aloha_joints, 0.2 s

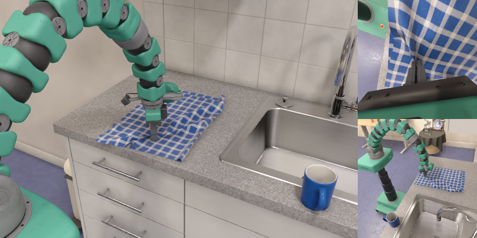R joints 5 18 -2 21 5 13 50, 615 -29 16, 2 0 -100, 82 58 2, 2. Torso joints 437. Camera -257 -625 713, 74 43 -51, 49 -87 -1
[0.090, 0.308, -0.041, 0.374, 0.081, 0.235, 0.872, 0.02, 0.437]

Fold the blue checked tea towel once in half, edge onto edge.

[0.085, 0.308, -0.031, 0.372, 0.065, 0.238, 0.813, 0.00, 0.437]
